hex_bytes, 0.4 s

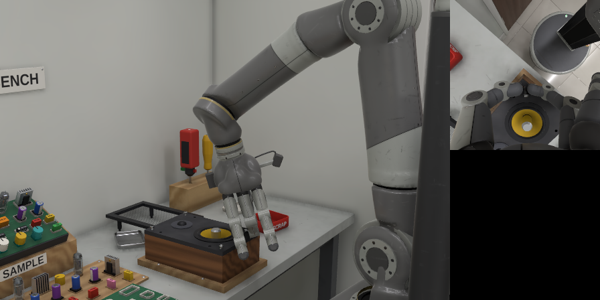R 65 454 1190, 28 96 4, 5 3 -100, 8, tips 0 -16 158, 30 125 157, 0 15 160, -30 124 157. Base. Camera 1341, 0 23 97, 100 -1 0

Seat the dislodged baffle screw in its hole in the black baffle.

800800800800800800FF18008278028008008008007BB800800800800800800800
